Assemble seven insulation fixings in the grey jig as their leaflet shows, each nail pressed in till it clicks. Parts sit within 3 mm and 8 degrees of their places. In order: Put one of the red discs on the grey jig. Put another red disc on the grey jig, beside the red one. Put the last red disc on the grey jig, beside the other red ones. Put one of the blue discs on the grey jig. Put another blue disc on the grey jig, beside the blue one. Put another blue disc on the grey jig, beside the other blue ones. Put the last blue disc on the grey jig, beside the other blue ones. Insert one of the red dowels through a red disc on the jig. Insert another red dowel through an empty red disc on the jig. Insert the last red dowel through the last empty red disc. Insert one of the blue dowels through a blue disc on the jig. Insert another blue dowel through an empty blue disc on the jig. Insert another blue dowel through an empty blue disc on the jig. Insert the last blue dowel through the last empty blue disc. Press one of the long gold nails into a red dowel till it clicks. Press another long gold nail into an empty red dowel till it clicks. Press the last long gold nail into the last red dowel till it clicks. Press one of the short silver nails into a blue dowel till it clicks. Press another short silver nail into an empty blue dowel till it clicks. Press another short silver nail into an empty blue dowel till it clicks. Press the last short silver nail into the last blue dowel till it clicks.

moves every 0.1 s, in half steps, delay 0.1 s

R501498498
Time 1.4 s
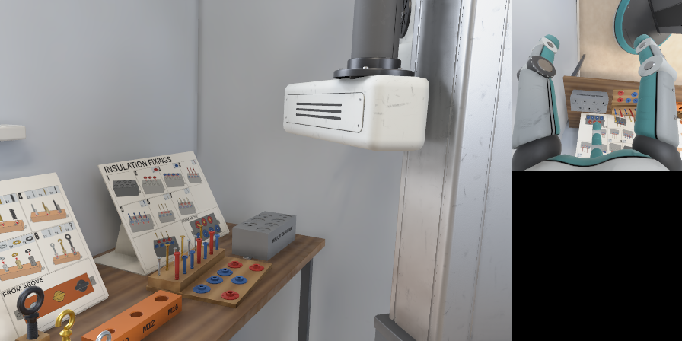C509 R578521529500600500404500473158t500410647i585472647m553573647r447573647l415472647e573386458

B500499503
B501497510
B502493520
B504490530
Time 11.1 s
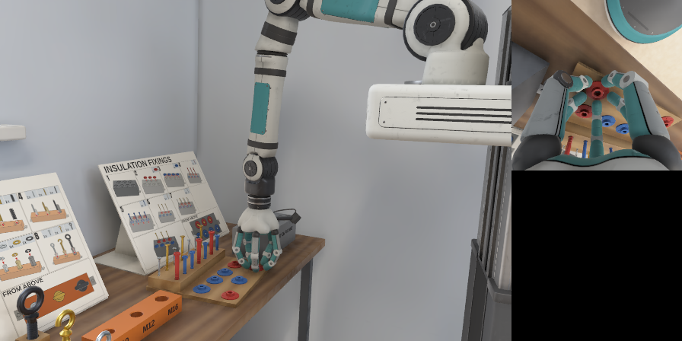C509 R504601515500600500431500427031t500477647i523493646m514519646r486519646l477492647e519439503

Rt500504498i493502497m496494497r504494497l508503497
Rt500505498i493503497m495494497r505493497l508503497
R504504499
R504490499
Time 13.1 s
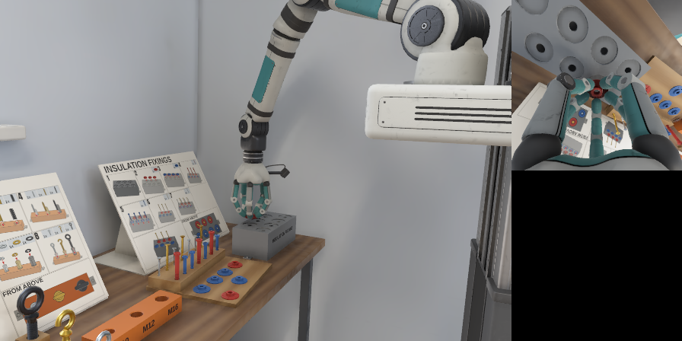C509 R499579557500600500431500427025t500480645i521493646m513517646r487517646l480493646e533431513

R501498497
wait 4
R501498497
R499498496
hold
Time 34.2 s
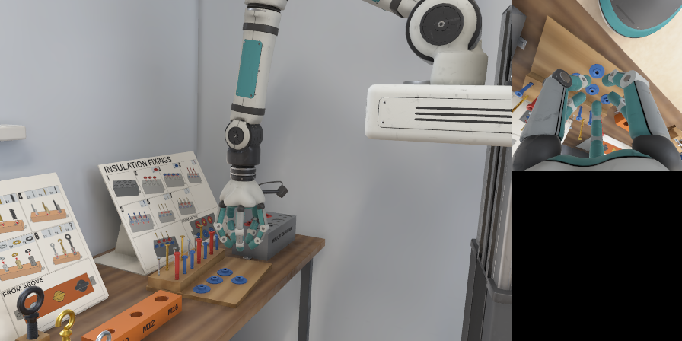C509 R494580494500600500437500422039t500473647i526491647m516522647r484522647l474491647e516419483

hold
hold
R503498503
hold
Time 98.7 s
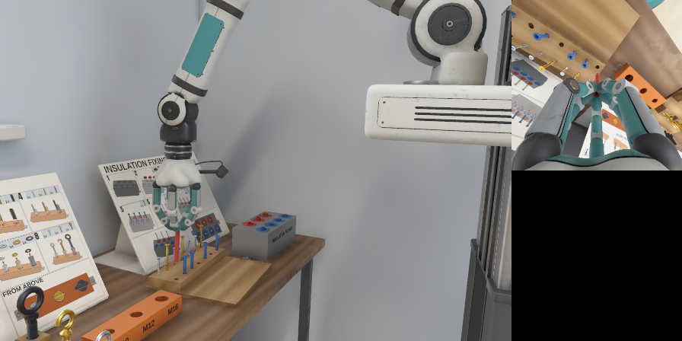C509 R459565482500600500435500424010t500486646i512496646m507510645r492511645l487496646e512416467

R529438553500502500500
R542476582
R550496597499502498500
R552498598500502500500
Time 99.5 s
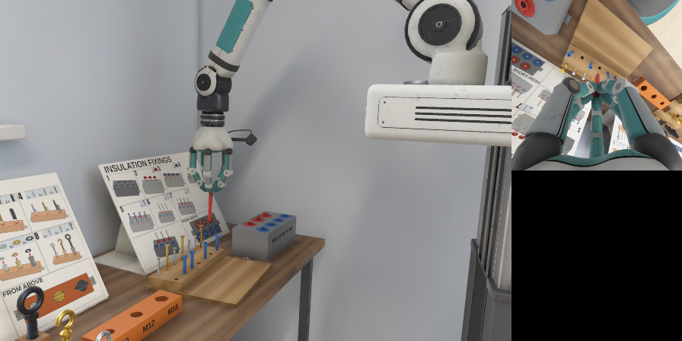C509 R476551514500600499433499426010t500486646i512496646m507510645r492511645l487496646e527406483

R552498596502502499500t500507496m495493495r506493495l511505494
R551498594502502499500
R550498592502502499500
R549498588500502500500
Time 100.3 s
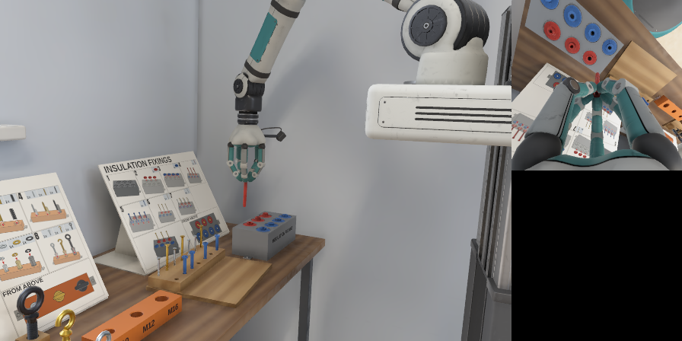C509 R496551552500600499431499427011t500487646i512496646m508511645r492511645l487497646e538411502

R508502514502500499500
hold
R501498497
hold
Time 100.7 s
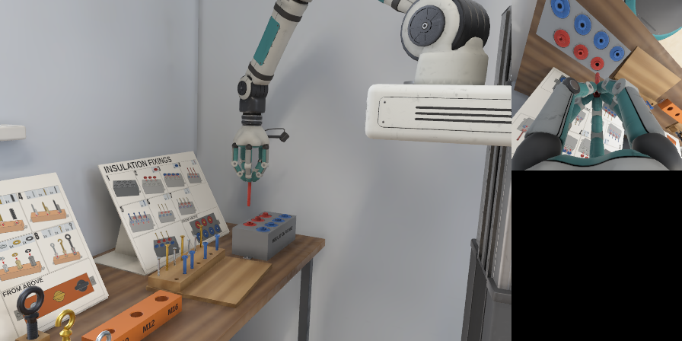C509 R498552557500600500431500427011t500487646i512496646m508511645r492511645l487497646e539412504

hold
Rl511503493
hold
R500498496
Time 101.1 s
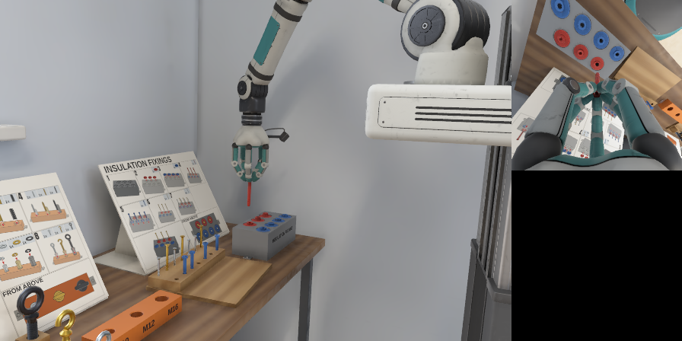C509 R498552557500600500431500427011t500487646i512496646m508511645r493511645l487496646e539412504

hold
hold
hold
R506512500
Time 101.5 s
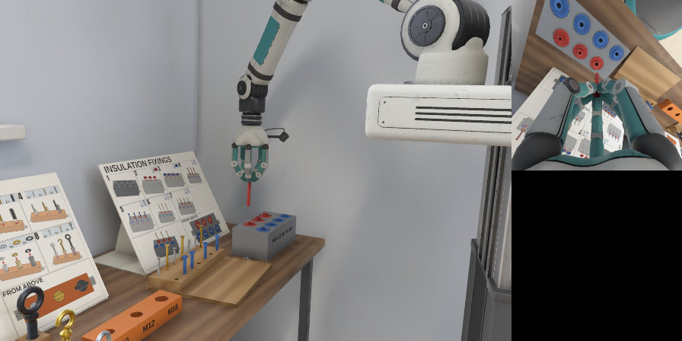C509 R498552556500600500431500427011t500487646i512496646m508511645r493511645l487496645e539412504

R511528500
R511540500
R506542500
R504538499
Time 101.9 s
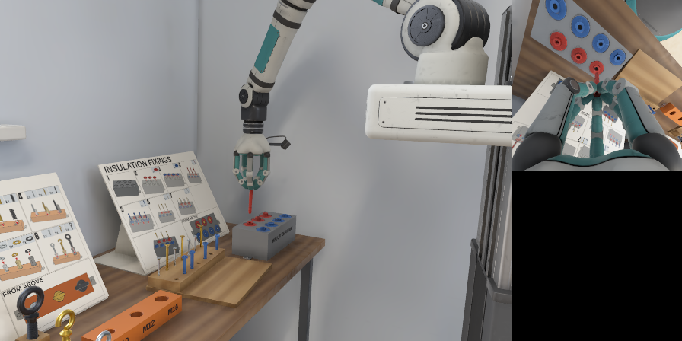C509 R499560556500600500431500427011t500487646i512496646m508511645r493511645l487496645e538417507

R502528499
R504522499
R504520499
R501530497
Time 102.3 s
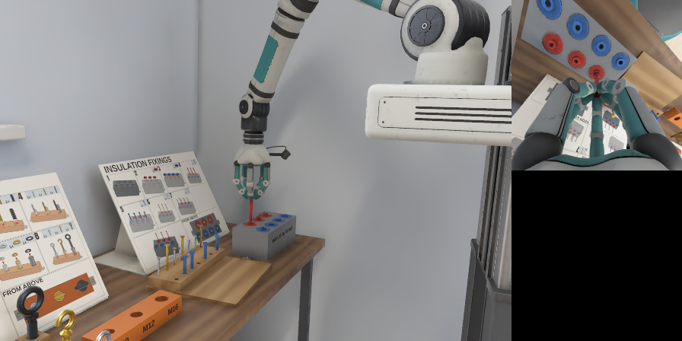C509 R500566556500600500431500427011t500487646i512496646m508511645r493511645l487496645e536420509

R499542498t500506497i489505494
R497556499
R497562499
R499554498
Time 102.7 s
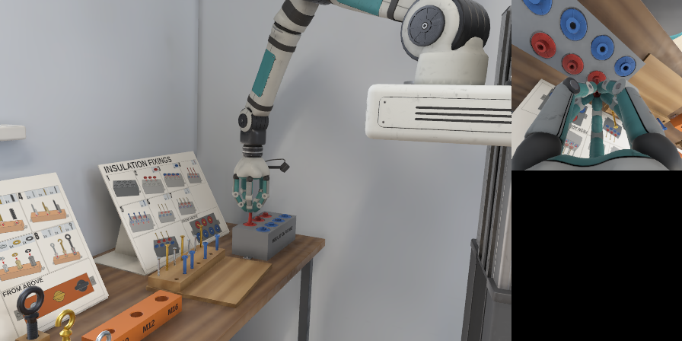C509 R499578556500600500431500427011t500487646i513497646m508511645r493511645l487496645e533430512

R501538497
R501520497
hold
hold
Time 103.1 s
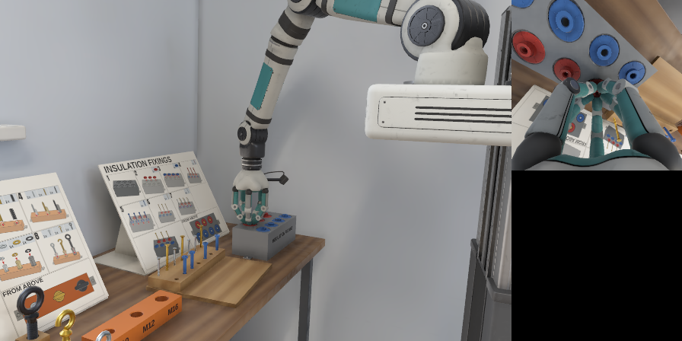C509 R499584556500600500431500427011t500487646i513497646m508511646r493511645l488496645e532435514

Rt500504497i491503494m495494496r504494496l508503495
Rt500501499i497501498m498498499r502498499l503501499
Rt500499500i501500500m501500500r500501500l499500500
Rm501501500
R502498499t500499500i501500500r500501500
Rt500499500i501500500r499501500l499500500
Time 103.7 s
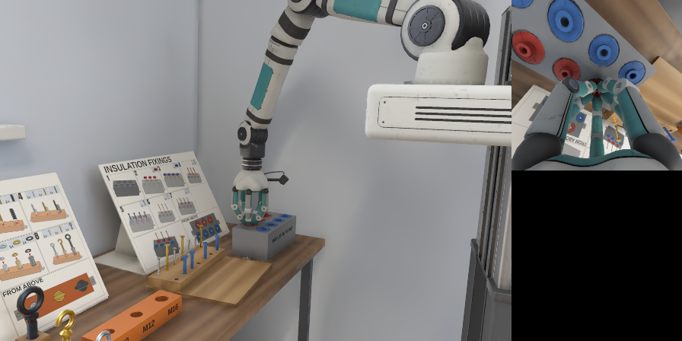C509 R499584556500600500431500427014t500486646i514496646m509512646r492513646l486496646e532435514

Rt500497500i503499500m502502500r498502500l497499500
Rt500496500i504499500m502504500r497504500l495498500
Rt500496500m502503500r498503500l496498500
Rt500497500i504499500r498502500
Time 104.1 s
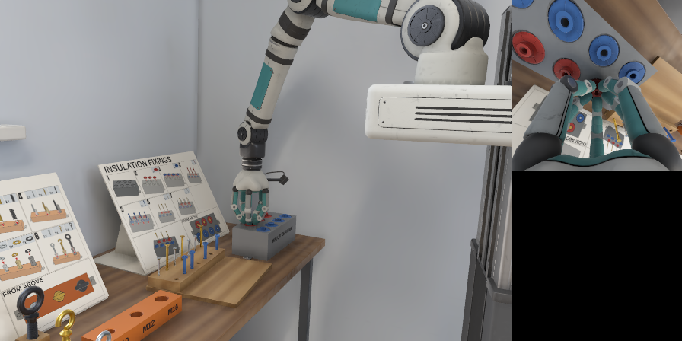C509 R499584556500600500431500427020t500482646i517495646m510515646r490515646l483495645e532435514

R502494499t500498501i502499501l499499501
R501474497r499500501
R495454493m501501501l499500501
R477448474500498500500i500499500
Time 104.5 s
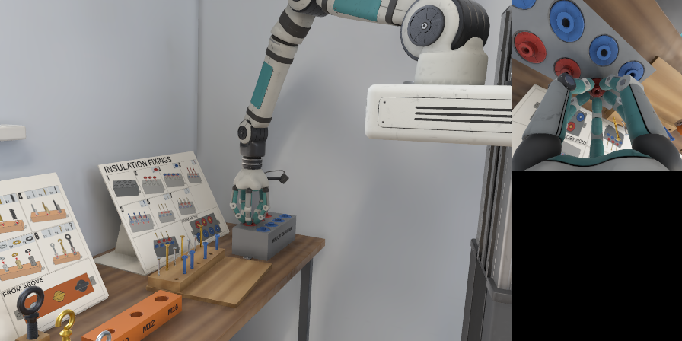C509 R499580556500600500431500427024t500480647i520494647m511516646r488516646l481494646e533430512

R456454453500496500500
R439472436500496500500
R432490428500496500500
R437498430500496500500
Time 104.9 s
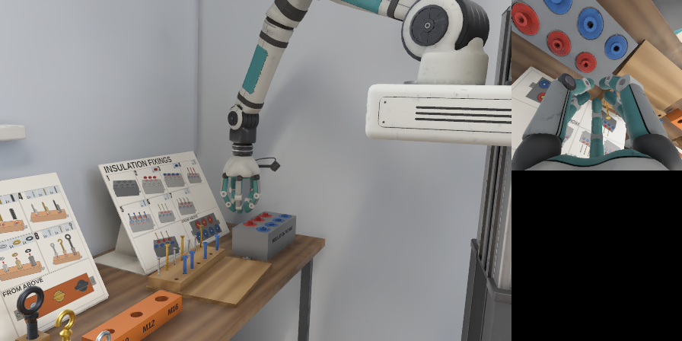C509 R488573545500600500433500426024t500480647i519493647m512516647r488516647l481494647e527425503

R444498438
R457498454498498501500
R471498468
R487498483
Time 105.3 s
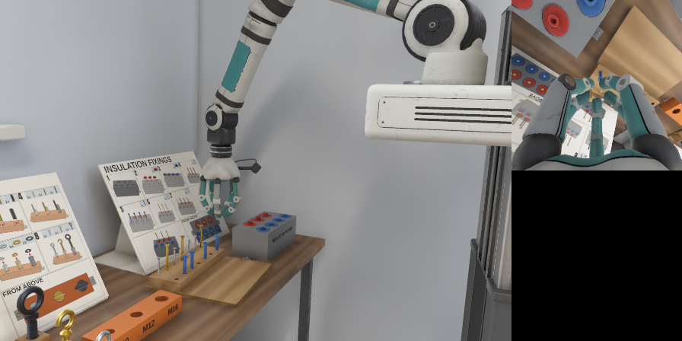C509 R476573534500600500435500424024t500480647i519493647m512516647r488516647l481494647e521426497

hold
hold
hold
hold
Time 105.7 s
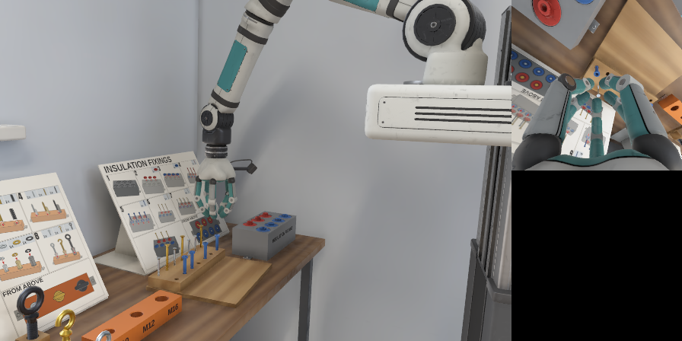C509 R475573532500600500435500424024t500480647i519493647m512516647r488516647l481494647e521426497

R506524500
R509550501
R509560501
R507556502
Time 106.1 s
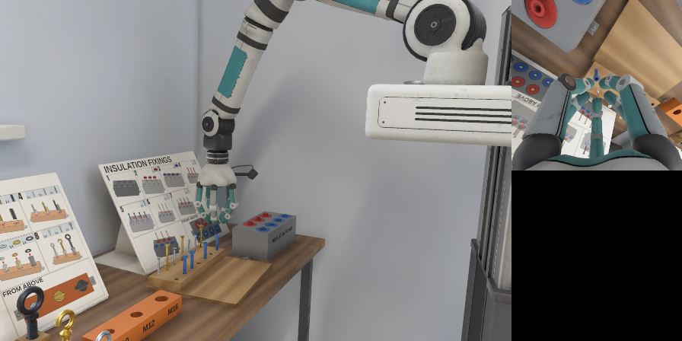C509 R476578532500600499435500424024t500480647i519493647m512516647r488516647l481494647e519430498

R506540500
R504522499
R502508499
hold
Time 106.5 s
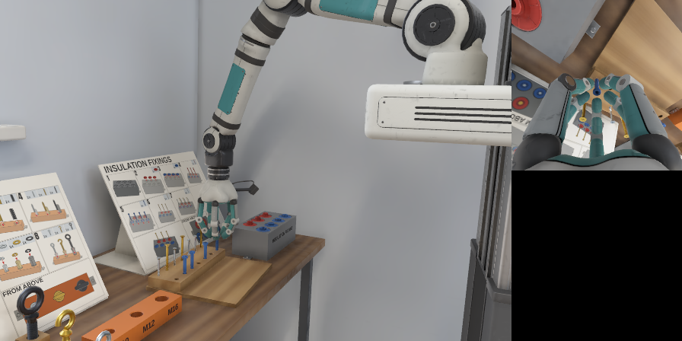C509 R477588532500600499435500424024t500480647i519493647m512516647r488516647l481494647e517437500

hold
Rt500502500i498501500m499498500r501498500l502500500
Rt500505500i495502500m497496500r503496500l505501500
Rt500505500r503496500
Rt500505500i494502500m497495500r503495500l505502500
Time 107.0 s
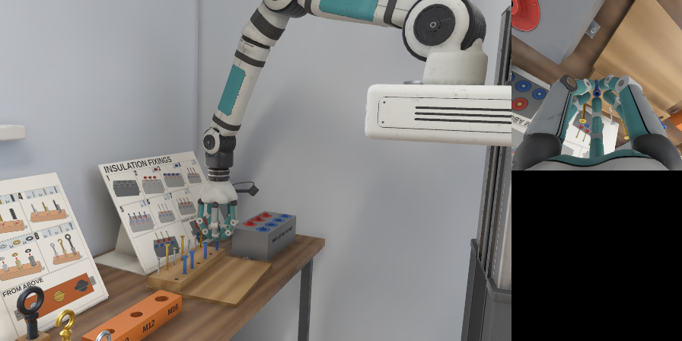C509 R477588532500600500435500424017t500484647i516495647m510514647r490514647l484494647e517437500

Rt500505500i494502500m497495500r503495500l505502500
Rt500502499i497501498m498497498r502497498l503501498
Rt500505497i492503495m495494496r505494496l507502496
Rt500508495i489504493m493491493r507491493l511504493
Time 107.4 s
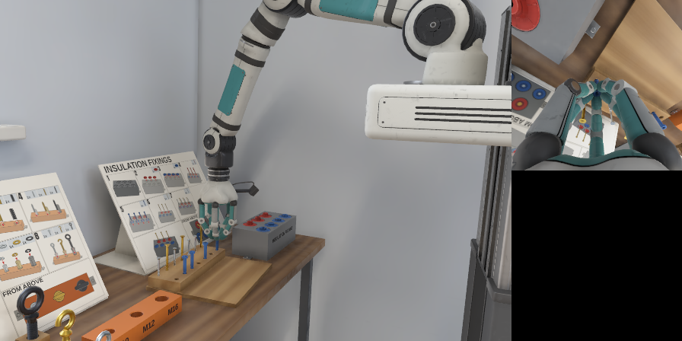C509 R477588532500600500435500424011t500486647i513496647m508511647r492511647l487496647e517437500

Rt500509495i488504493m493491493r507490493
R502488499t500508496
R502476499m494491494
R502460499
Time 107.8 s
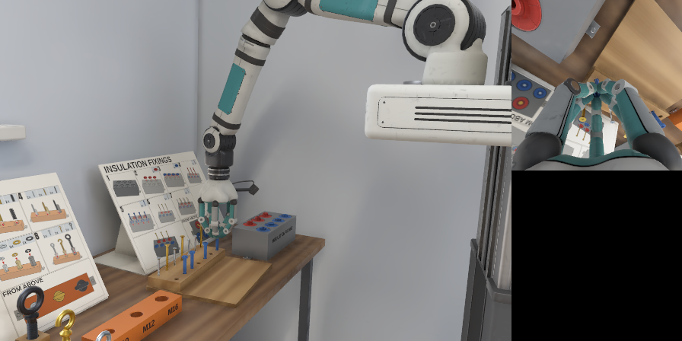C509 R477586532500600500435500424008t500488646i511496646m507510646r492510646l488496646e518435500

R502446499
R500428500
R503414501
R509406507
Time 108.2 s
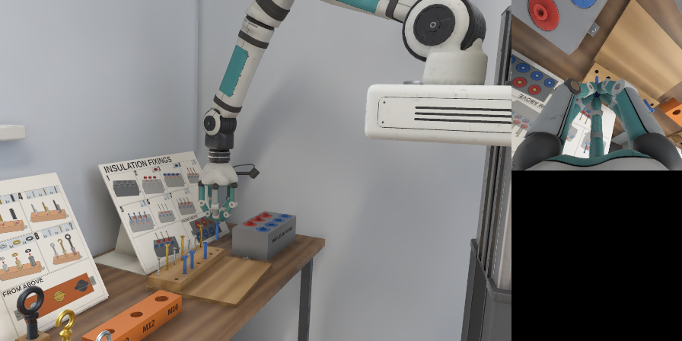C509 R477571533500600500435500424008t500488646i511496646m507510646r492510646l488496646e522424497

R519410516
R541442540500502500500
R563476564
R574494575500502500500
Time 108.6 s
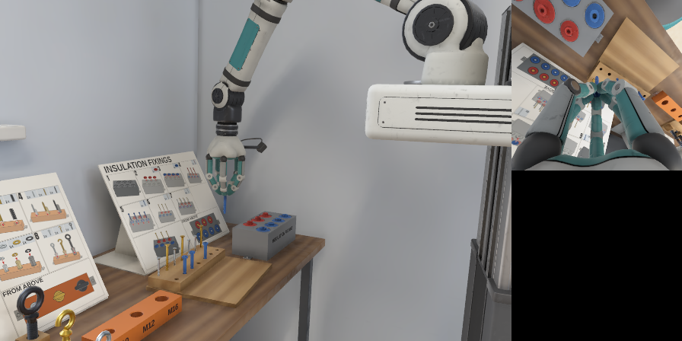C509 R485558541500600500434500425008t500488646i511496646m507510646r492510646l488496646e531414498

R574498575500502500500
R575500572500502500500i490503494r508491493
R575500572
R575498572501504497500
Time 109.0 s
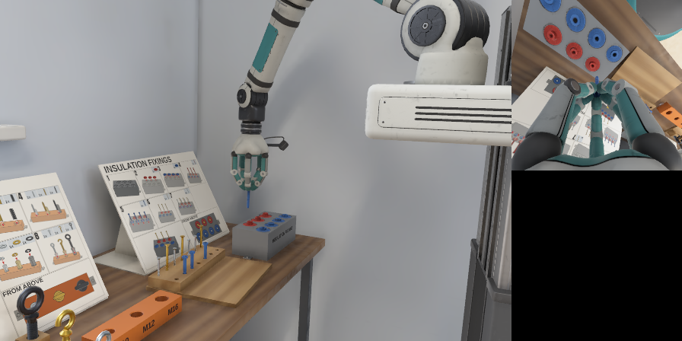C509 R499558555499600499433499426008t500488646i511496646m507510646r493510646l488496646e537415505

R573498573
R570498572502502499500
R568498566
R561498558500502500500
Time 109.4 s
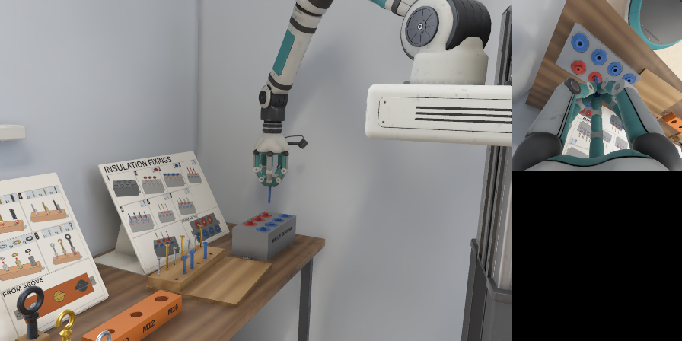C509 R517558573500600500432500427008t500488646i511496646m507510646r493510646l488496646e548418514

R550498547
R536502533
R523504521
R512502508
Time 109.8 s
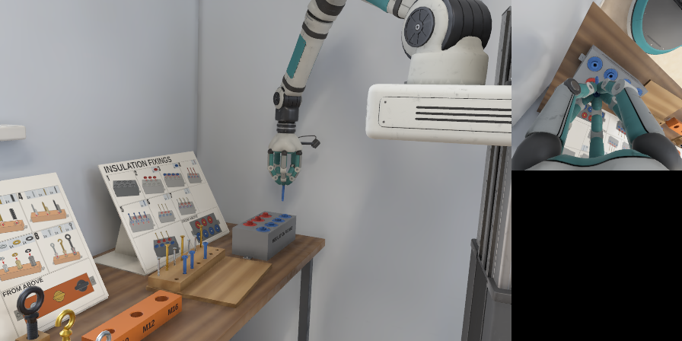C509 R525559582500600499431499428008t500488646i511496646m507510646r493510646l488496646e553421518

R504498500502500499500
hold
Rm494492495r506491494
hold
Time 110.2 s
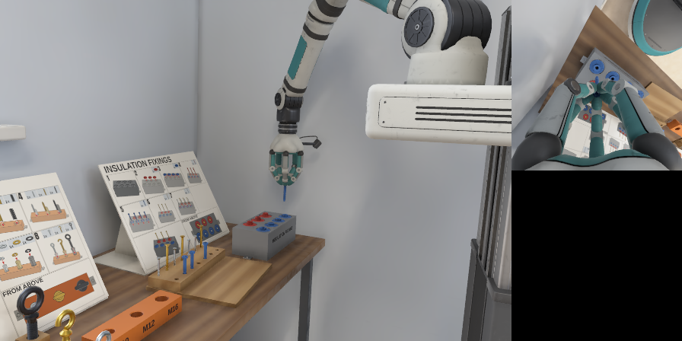C509 R525559582500600500431500428008t500488646i511496646m507510646r493510646l488496646e553421519

hold
R506516498
R508536499
R508544499
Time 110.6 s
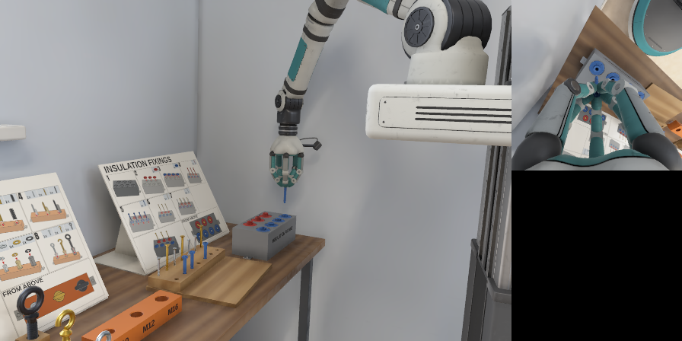C509 R526563582500600500431500428008t500488646i511496646m507510646r492510646l488496646e553424520

R504540499
R501534497
R501528497
R501526497
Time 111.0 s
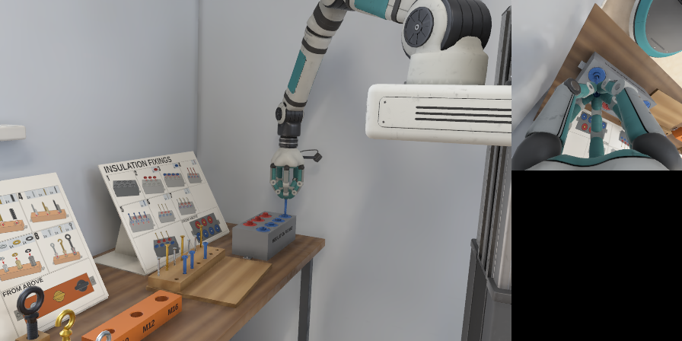C509 R527571582500600500431500428008t500488646i511496646m507510646r492510646l488496646e552429523

R501530497
R499538498
R499544496t500508495l510502495
R499538498
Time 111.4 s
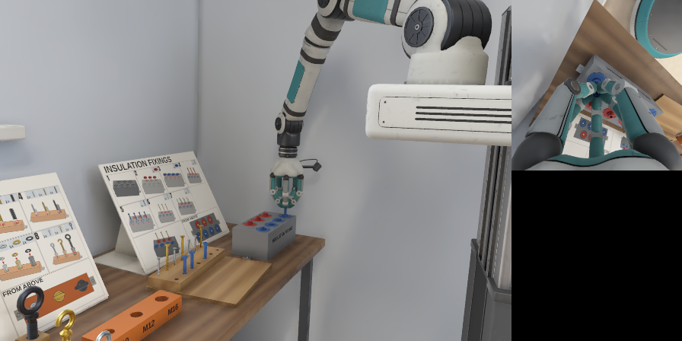C509 R526579582500600500431500428008t500488646i511496646m507510646r492510646l488496646e551434524

R501526497
R501512497
hold
hold
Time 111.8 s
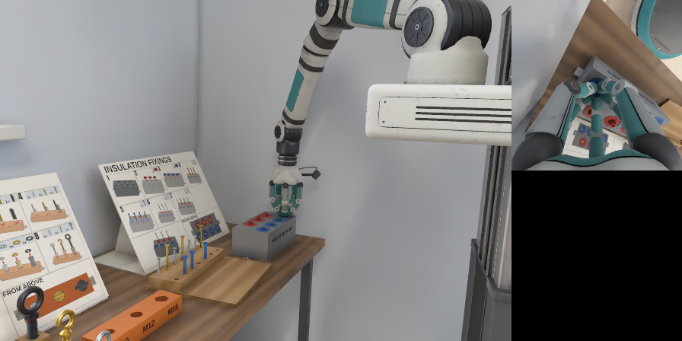C509 R526583582500600500431500428008t500488646i512496646m507510646r492510646l489496646e550439526

Rt500504498i495501497m497495497r503495497l505502497
Rt500501500i499500500m499500500r501500500l500501500
Rt500499500i501500500m500501500r500501500l499500500
Rm501501500r500501500
Rt500499499i501500499r499501499l499499499
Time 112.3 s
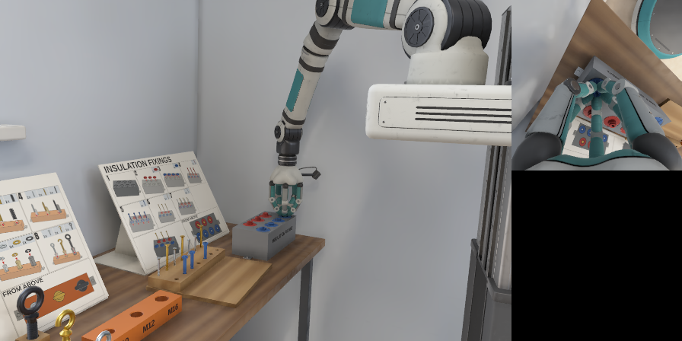C509 R526584582500600500431500428011t500487646i513496646m508511646r492511647l487496646e550439526

Rt500499500i501500500m501501500
Rt500495500i505498500m503504500r497504500l495498500
Rt500492501i508497501m505506500r496505501l494498501
Ri507498500m504505500
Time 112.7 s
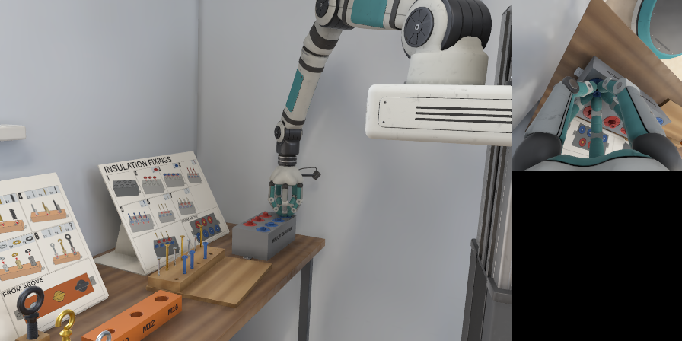C509 R526584582500600500431500428016t500484646i515495646m510513646r490513646l485495645e550439526

Rt500497501i504499501
R501486497i501500500m500501500r500501500
R500464496t500501500i499500500
R490448485i499500500
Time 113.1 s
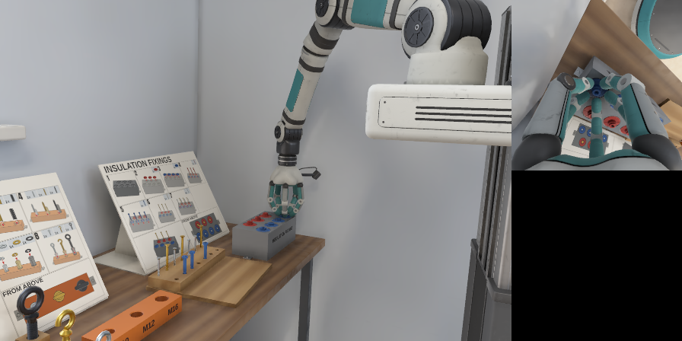C509 R526583582500600500431500428026t500479647i521494647m513517646r488516647l481493647e550438526

R470448462
R453462443
R441482429500502500500
R436496424
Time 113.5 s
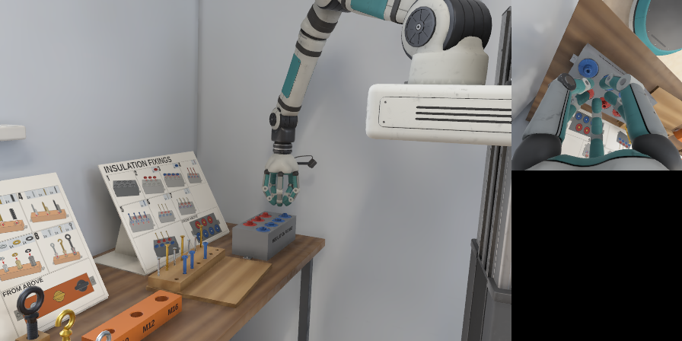C509 R518573573500600500431500428025t500479647i520494647m512517646r488517647l481493647e545427518

R436498422498502501500
R438498421498502501500
R438498421500502500500
R436498422500502500500
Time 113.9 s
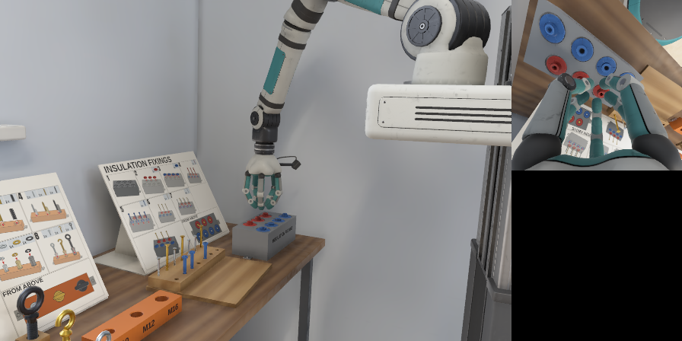C509 R504573556500600500430500429025t500479647i520494647m512517646r488517647l481493647e535424510

R436498422498502501500
R436498422499502503500
R436498424501504502500
R436498424
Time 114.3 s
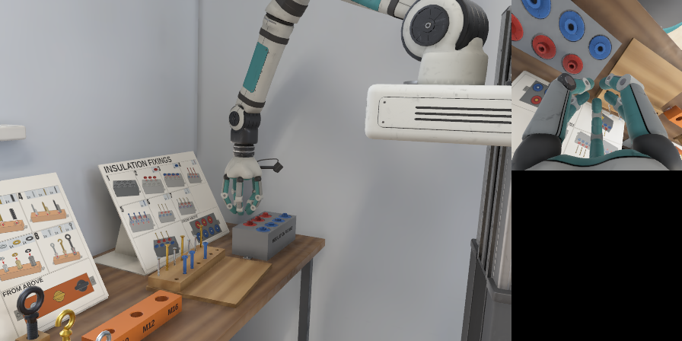C509 R489573539500600500428500430025t500479647i520494647m512517646r488517647l481493647e526423501

R436498422498502501500
R440498427
R445498435
R456498446
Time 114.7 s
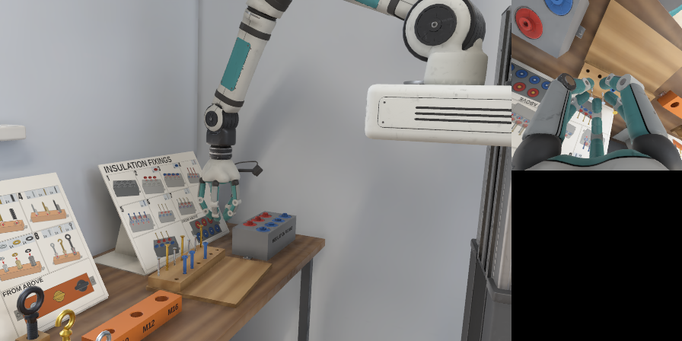C509 R475573523500600500427500431025t500479647i520494647m512517646r488517647l481493647e518423491

R468498461
R483498477
R495498491
hold
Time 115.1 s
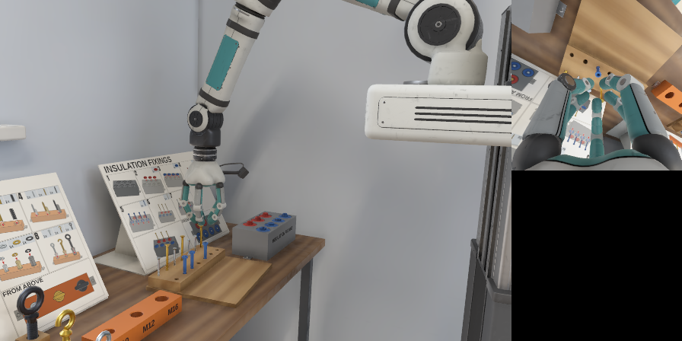C509 R469573515500600500427500431025t500479647i520494647m512517646r488517647l481493647e516423488

hold
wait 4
R503498501
hold
hold
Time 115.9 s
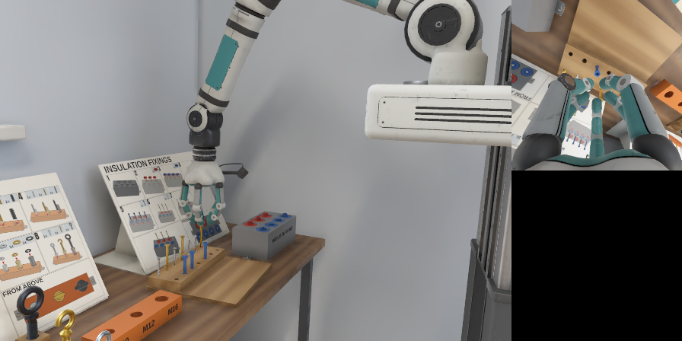C509 R469573516500600500427500431025t500479647i520494647m512517646r488517647l481493647e516423488

hold
R506524500
R511550500
R511560500
R507556502
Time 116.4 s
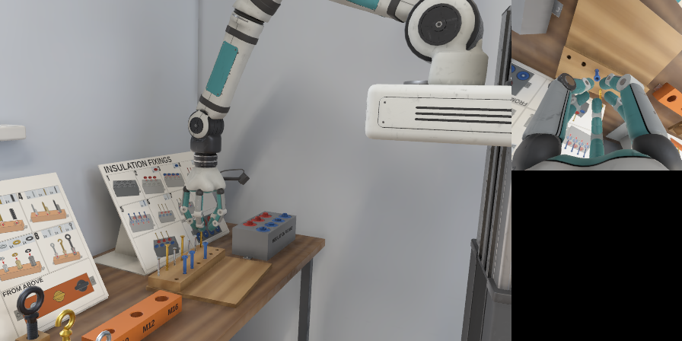C509 R470580516500600500427500431025t500479647i520494647m512517646r488517647l481493647e513430490

R506542500
R504522499
R502508499
hold
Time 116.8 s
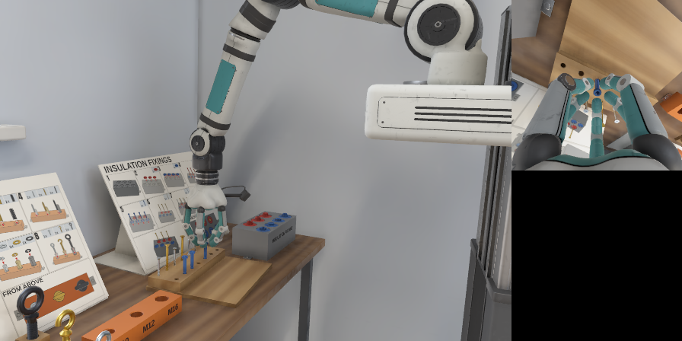C509 R471588516500600500427500431025t500479647i520494647m512517646r488517647l481493647e512435491

hold
Rt500502500i498501500r501499500l501501500
Rt500505500i495502500m498497500r503496500l504502500
Rt500505500m496494500
Rt500505500i495502500m494492501r503496500l505502500
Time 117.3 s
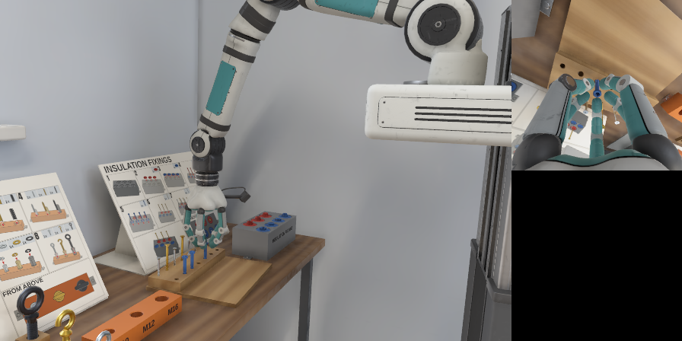C509 R471588516500600500427500431023t500481647i518494647m512517646r489516647l481494647e512435491

Rt500505500i495501500m497496500r503495500l505502500
Rt500504500i495501500m497496500r503496500l505502500
Rt500502499i496501498m498497498r502497498l503501498
Rt500505496i493502495m495493495r504494495l507502495
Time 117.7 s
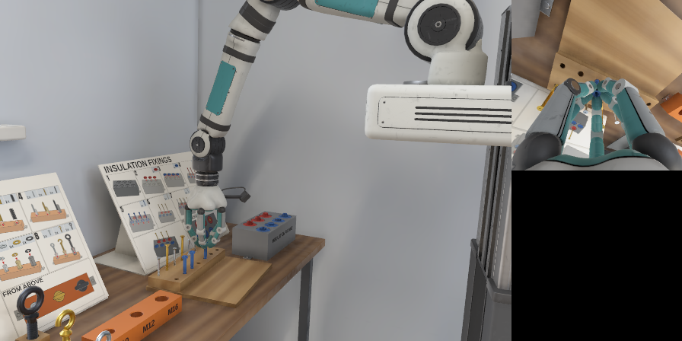C509 R471588516500600500427500431011t500487647i513496647m508511647r492511648l487496647e512435491

R502496499t500508495i489504493m492489492r507490492l511503493
R502488499t500508495
R503476501t500505498i494502497m496494496r504495497l506503497
R503458501
